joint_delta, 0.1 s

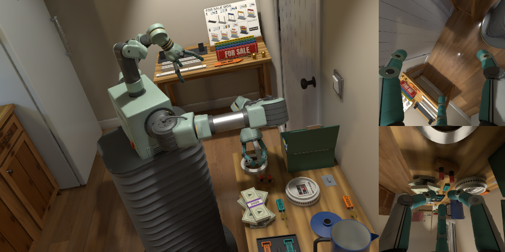R joints 94 30 -117 120 -137 132 -92, 357 -267 935, -17 -62 -77, 73 -61 32, 28, tips 0 -22 146, 19 10 146, -19 11 146. L joints 95 71 -54 141 -124 126 -119, 361 299 1164, 43 -8 -90, -75 -59 -30, 142, tips 0 82 147, 71 -41 147, -71 -41 147. Torso joints 400. Base. Camera -194 -1194 1940, 25 78 -58, 88 -44 -21

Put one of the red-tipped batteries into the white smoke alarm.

R489485488485494502503501t500500500i500500500m500500500 B500500500
